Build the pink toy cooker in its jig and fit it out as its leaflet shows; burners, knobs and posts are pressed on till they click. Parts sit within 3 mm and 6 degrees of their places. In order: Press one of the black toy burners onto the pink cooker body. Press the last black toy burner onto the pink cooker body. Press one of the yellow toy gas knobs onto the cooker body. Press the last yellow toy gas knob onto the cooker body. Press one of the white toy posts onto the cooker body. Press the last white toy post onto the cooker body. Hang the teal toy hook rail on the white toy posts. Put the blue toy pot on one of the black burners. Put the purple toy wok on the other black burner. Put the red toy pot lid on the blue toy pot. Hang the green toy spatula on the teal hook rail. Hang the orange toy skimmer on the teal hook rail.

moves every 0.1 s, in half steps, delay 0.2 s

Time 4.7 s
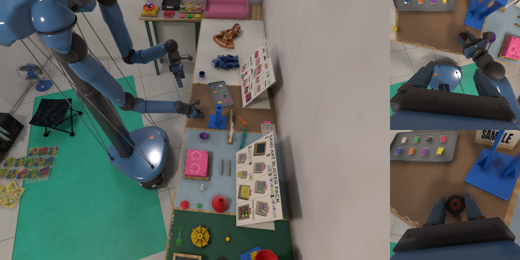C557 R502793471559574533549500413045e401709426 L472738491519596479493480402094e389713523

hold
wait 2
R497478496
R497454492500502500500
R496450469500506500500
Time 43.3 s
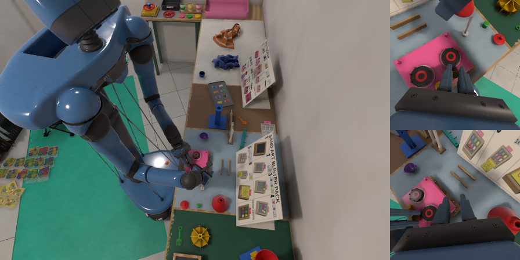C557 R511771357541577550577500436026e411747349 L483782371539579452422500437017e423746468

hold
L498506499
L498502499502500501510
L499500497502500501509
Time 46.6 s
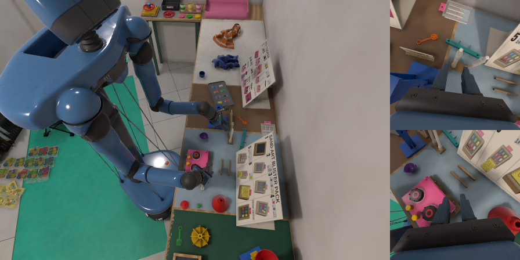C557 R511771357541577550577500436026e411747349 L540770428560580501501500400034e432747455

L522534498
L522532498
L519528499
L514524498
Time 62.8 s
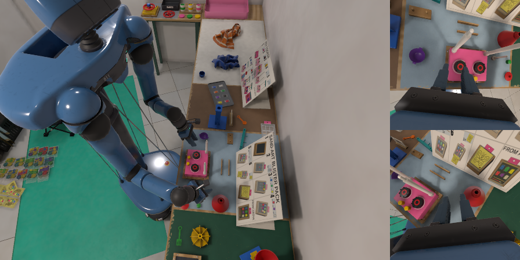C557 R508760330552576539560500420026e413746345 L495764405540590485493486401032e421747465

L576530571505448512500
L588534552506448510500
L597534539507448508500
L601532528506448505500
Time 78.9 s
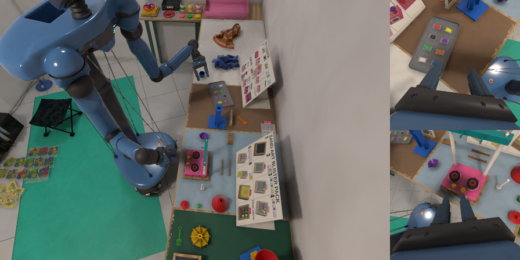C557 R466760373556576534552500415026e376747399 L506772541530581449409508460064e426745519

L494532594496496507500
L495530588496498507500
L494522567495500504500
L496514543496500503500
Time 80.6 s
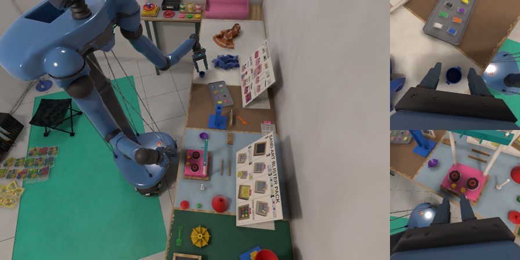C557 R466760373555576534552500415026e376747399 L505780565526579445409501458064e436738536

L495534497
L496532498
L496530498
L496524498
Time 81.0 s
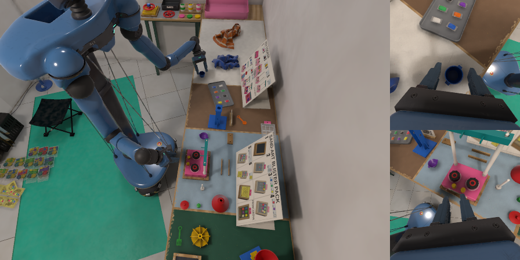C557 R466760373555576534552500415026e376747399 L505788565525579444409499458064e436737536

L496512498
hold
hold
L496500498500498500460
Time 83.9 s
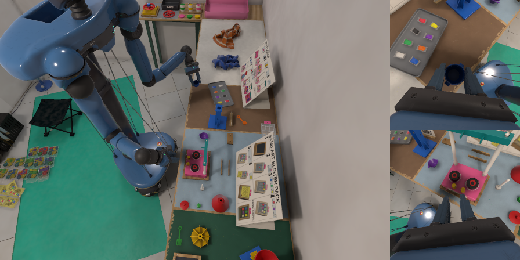C557 R466760373555576534552500415026e376747399 L492774518527580447410502456045e410747505

L477484389497502501500
L479484388
L481484389
L484486388
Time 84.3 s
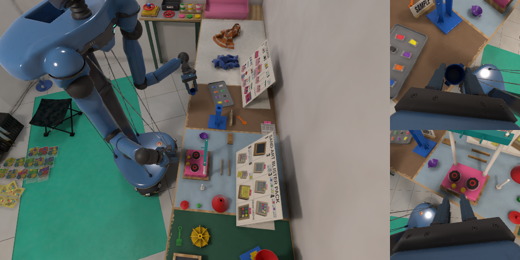C557 R466760373555576534552500415026e376747399 L487770494525580445409500458045e398747501

L487488387
L492488385
L495488385
L498488386
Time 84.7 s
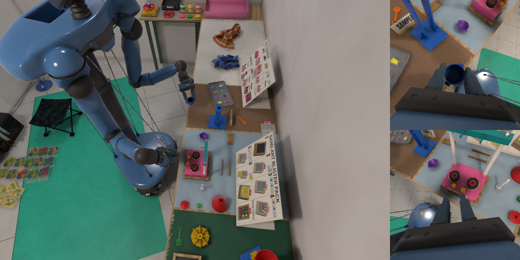C557 R466760373555576534552500415026e376747399 L485766470525580445409500458045e393746506

L501490386
L504490385
L507492387
L510492386
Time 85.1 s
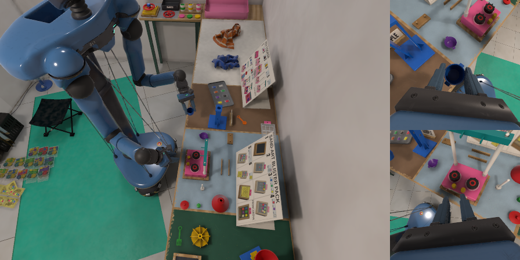C557 R466760373555576534552500415026e376747399 L485764446525580445409500458045e401747509

L512494387500502500500
L512496387
L513496385
L514498386
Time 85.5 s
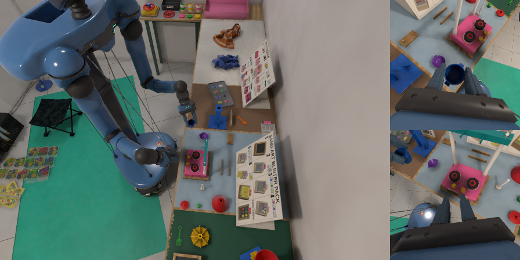C557 R466760373555576534552500415026e376747399 L488762422525580445409500459045e415747500

L513500387
L515508388
L514516395
L513532419
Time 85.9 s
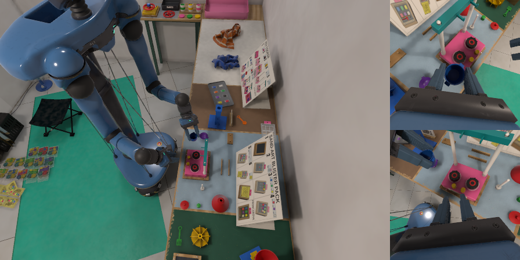C557 R466760373555576534552500415026e376747399 L491763397525580445409500459045e426743485

L512544447
L508542475
L503532490
hold
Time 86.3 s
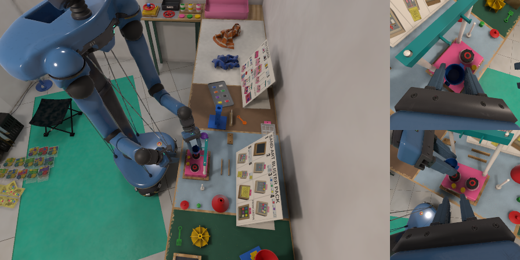C557 R466760372555576534552500415026e376747399 L494770385525580445409500459045e430741478

L496506498
hold
hold
hold
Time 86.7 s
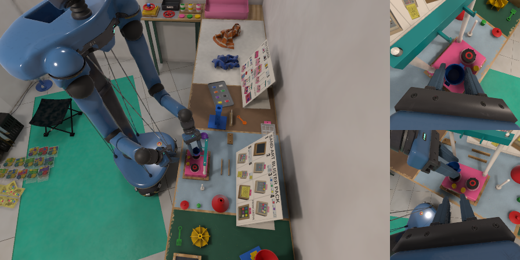C557 R466760373555576534552500415026e376747399 L494772385525579445409500459045e430741478

hold
L497510501
L496516500
L496516500
L496512498
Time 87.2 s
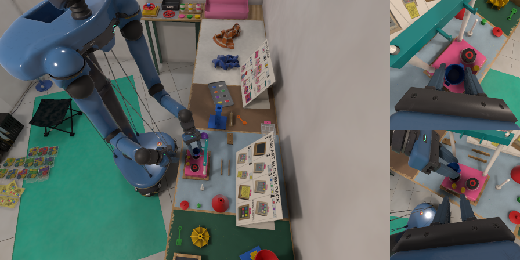C557 R466760373555576534552500415026e376747399 L494774385525580445409500459045e429741478

L498512499
L498512499
L498508499
L496504498
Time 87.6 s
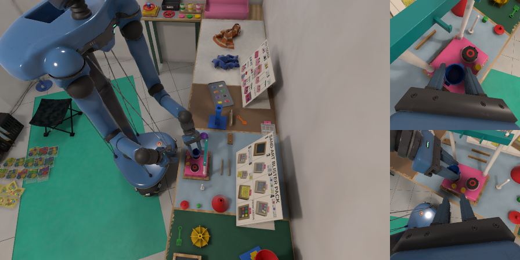C557 R466760373555576534552500415026e376747399 L494777385525580445409500459045e429741479

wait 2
R498502499 L498502499500500500510
R500502500 L498498499500500500509
L498478499501500498500
L494456499502500496500
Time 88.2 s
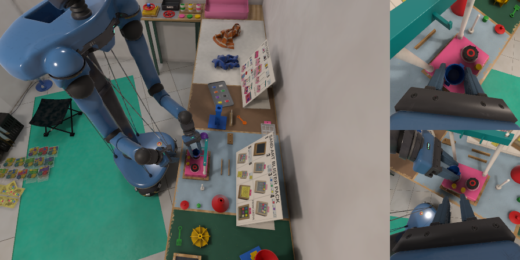C557 R466760373555576534552500415026e376747399 L494777385525579445409500459045e429741479

L475442501503504495500
R496502503500500500540 L457442509502506492500
R500506522500494500540 L463460541501500494500
R504510549500488500540 L479480575501494498500
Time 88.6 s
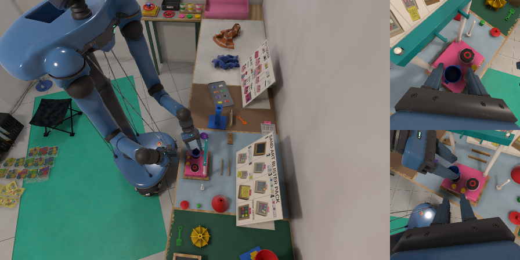C557 R467760373555576534552500415026e376747400 L491767386526579445408503460054e427742479

R509514574497484501540 L502498596497488501500
R512516590497480501540 L517514601496484503500
R516520599499478502534 L523522602495480504500
R521522599499478502500 L527524600495480504500
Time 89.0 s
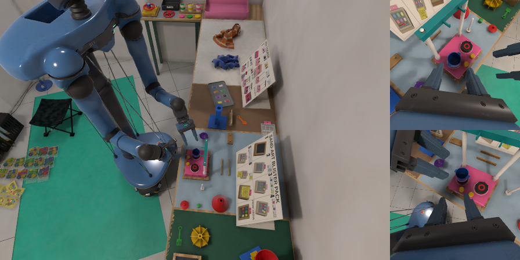C557 R469763388550577539562499421063e374747402 L489763405531578446412503453054e420746492

R530526590500476500500 L529526596496484503500
R543528583502476501500 L527524595498488499500
R555534576502476501500 L526524593499490497500
R565536565501478498500 L526522585500492500500
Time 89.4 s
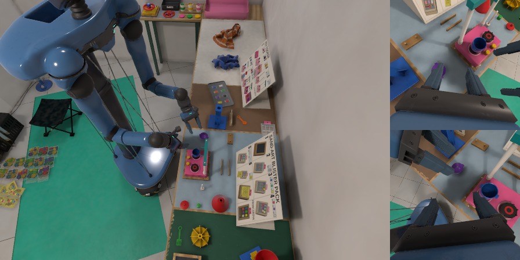C557 R476768409542578547575500433083e377747402 L495768427536577448418500443054e412747503

R573538554501478498500 L520518566500492500500
R579540543503478499500 L513512545
R578538536503478499500 L505506521501498498500
R571534532501480498500
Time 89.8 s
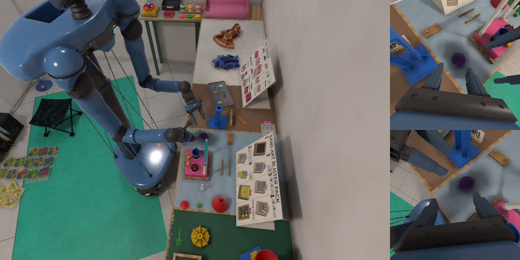C557 R490776421534578553584500446083e393745400 L500772442539577449421499439054e407747506

R554526526501484498500
R536516517501490498500
R517508507501496498500
hold
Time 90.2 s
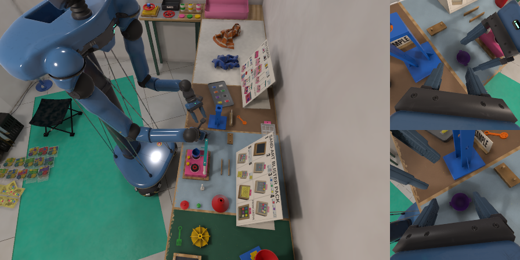C557 R504782427526577558591501458083e408739400 L501772443539577449421500439054e407747506

hold
hold
R498500499
R501500498
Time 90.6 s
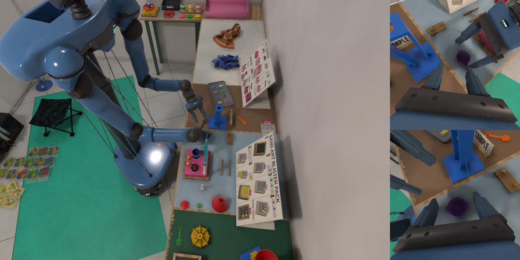C557 R506783428526577559591500459083e409739400 L501772443539577449421500439054e407747506

R501498498
hold
R496500498
hold
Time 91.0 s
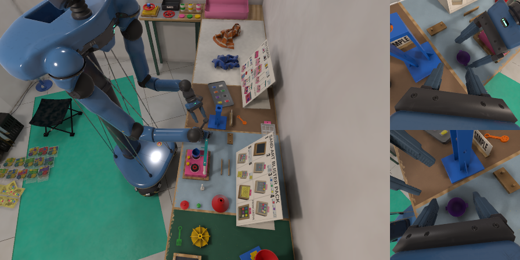C557 R506783428526577559591500459083e409739400 L501772443539577449421500439054e407747506

hold
R496514498
R495530497501498498500
R495536497
R496534495
R496530498
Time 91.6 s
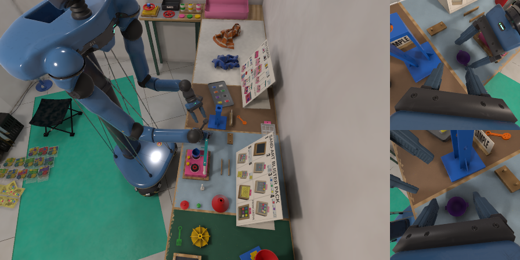C557 R506787428526576559591500459083e409739400 L501772443539577449421500439054e407747506

R496524498
R498514499
hold
hold
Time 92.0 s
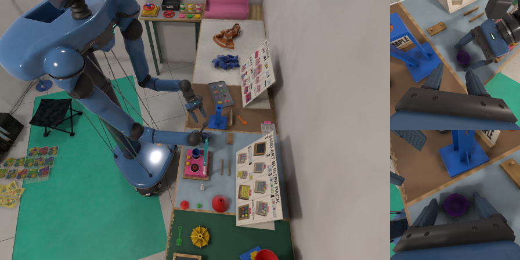C557 R506793427526576559591500459083e409739400 L501772443539577449421500439054e407747506

R496500498500500500460
R496500498500500500460
R496500498500500500460
hold
R497502501500500500460
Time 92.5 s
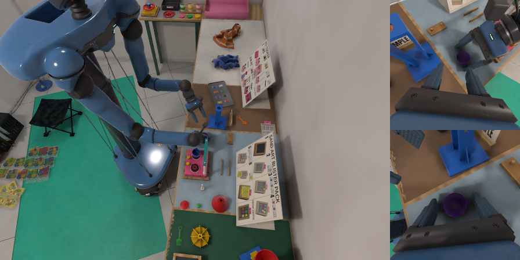C557 R506793427526576559591500459080e409739400 L501772443539577449421500439054e407747506

R497502501500500500460
R496500498500500500490
R496500498500500500490
R498502499500500500490
hold
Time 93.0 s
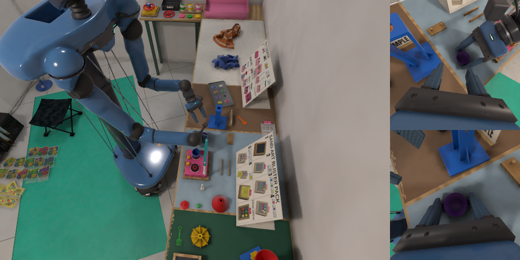C557 R505793428526576559591500459065e409739400 L501772443539577449421500439054e407747506

hold
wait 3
R496478498500502500500
R496454495500506500500
R480444483497512501500
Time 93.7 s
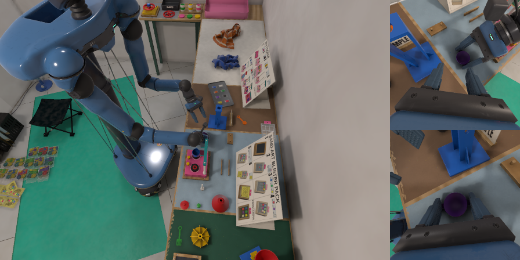C557 R505791428526576559591500459065e409739400 L501772443539577449421500439054e407747506

R458448467495518504500
R443450453495526504500
R437450443495534504500
R433450438495538506500
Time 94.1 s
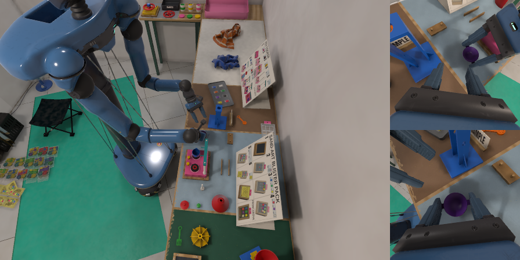C557 R500780423531578554586500449065e399743400 L501772443539577449421500439054e407747506

R435450435495540506500
R443450428496540503500
R451450421496540503500
R462452413497540501500
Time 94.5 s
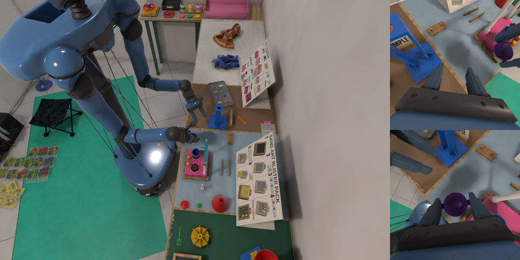C557 R486769409542582540568501427065e384746401 L501772443539577449421500439054e407747506

R477456405498542499500
R494460398498542499500
R509468396499540497500
R526490398500540496500
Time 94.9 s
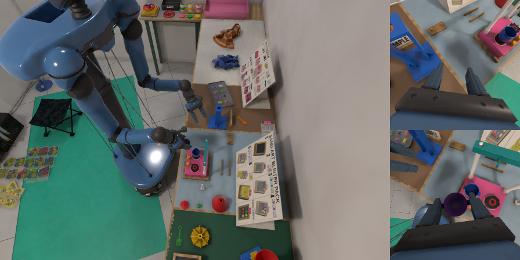C557 R480757388553582522539500408065e381747400 L501772443539577449421500439054e407747506

R536518408499542493500
R542550436500542491500
R543572466500538491500
R537572485500532491500
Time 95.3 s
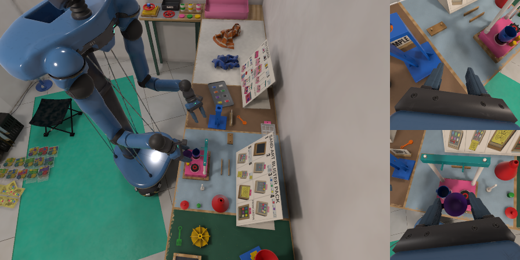C557 R486758370560580507513499401065e384746397 L501772443539577449421500439054e407747506

R526558493500524491500
R513542496500512496500
R504532497501504498500
R498518499
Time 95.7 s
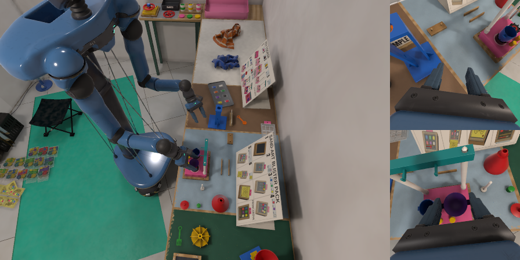C557 R494772367564577494491499400065e383746399 L501772443539577449421500439054e407747506

hold
hold
hold
R495510497
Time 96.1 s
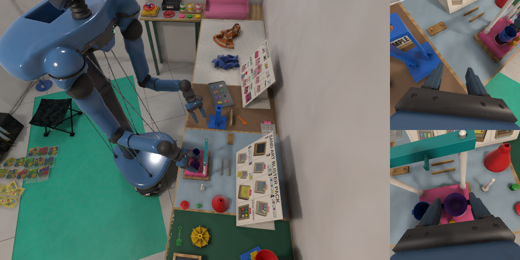C557 R494774367564576494491500400065e382747399 L501772443539577449421500439054e407747506

R493516496
R494516499
R496514498500502500500
R496512498
R496512498
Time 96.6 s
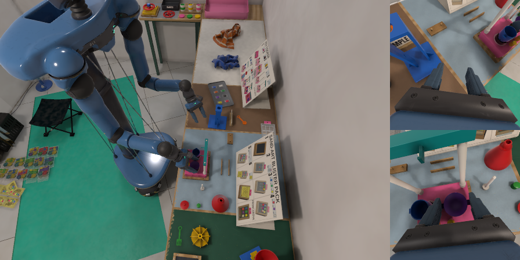C557 R493777367564576494491500400065e381747400 L501772443539577449421500439054e407747506

hold
R498504499
hold
hold
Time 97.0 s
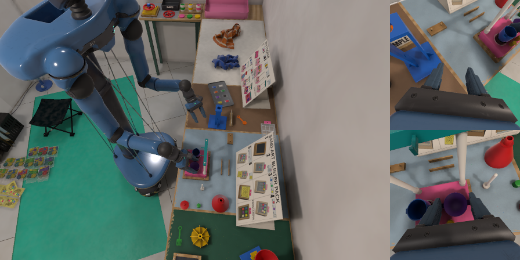C557 R493779367564576494490500400065e381747400 L501772443539577449421500439054e407747506

R498504499500500500510
R498504499500500500509
hold
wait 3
R496488498
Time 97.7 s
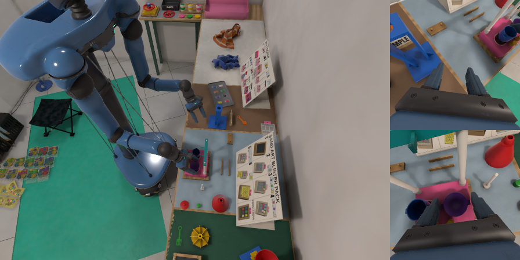C557 R493779367564577494490500400074e381747400 L501772443539577449421500439054e407747506

R496466498
R493456483500504500462
R488460458500506500500
R481468432502510501500
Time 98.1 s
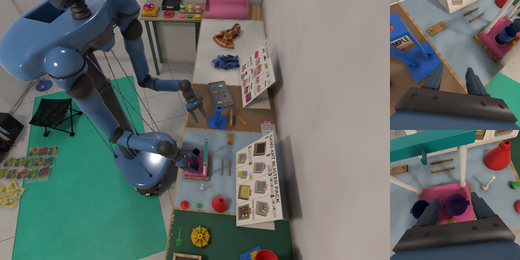C557 R492773366564576493489500401074e382747399 L501772443539577449421500439054e407747506

R475476413502514501500
R472488402500518500500
R471504399499518502500
R472520402499518502500
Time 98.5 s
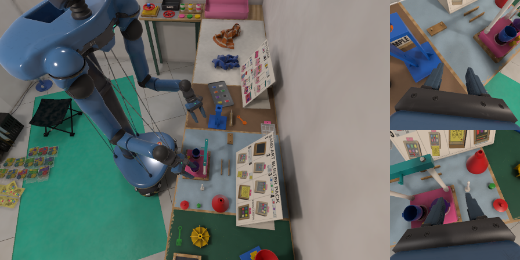C557 R488767349563577487479500402036e385746396 L501772443539577449421500439054e407747506

R474534407498518499500
R474544415498518499500
R476548420500516500500
R480544434500514500500
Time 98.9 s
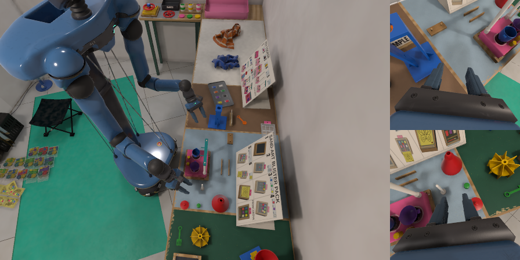C557 R482774328560577479467500406036e386745391 L501772443539577449421500439054e407747506

R484534453498510499500
R490520472498506499500
R495508488
hold
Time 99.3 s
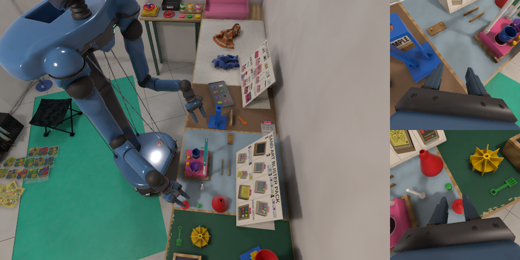C557 R479781318559577474460500408036e387744388 L501772443539577449421500439054e407747506

hold
R496516498
R496530498
R496536500
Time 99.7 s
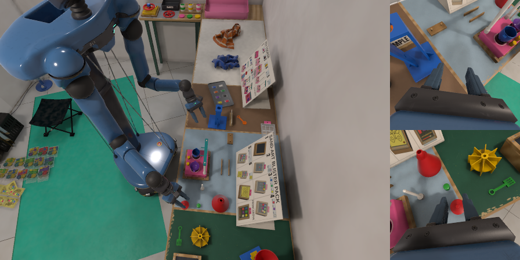C557 R479782317559576474459500409036e387744388 L501772443539577449421500439054e407747506

R496534500
R496532498
R496526498
R498514499
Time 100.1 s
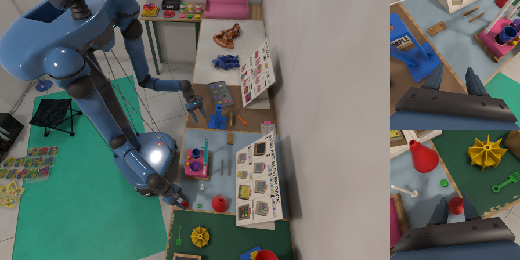C557 R479789317559577474459500409036e387745388 L501772443539577449421500439054e407747506

hold
hold
R496502498500500500464
hold
hold
